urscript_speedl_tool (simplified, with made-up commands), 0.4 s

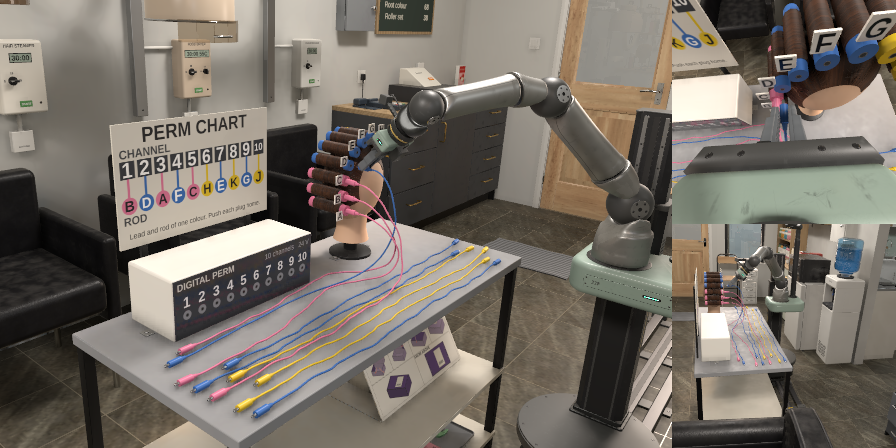R 87 341 1474, -55 71 45, 63 0 77, 12. Base. Camera 1429, 1 32 95, 100 -4 0

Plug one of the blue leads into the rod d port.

speedl(in_tool([0.038, 0.001, 0.038, 0.00, 0.00, 0.00]), a=5)
rq_move(255)
set_base([0.000, 0.000, 0.000])
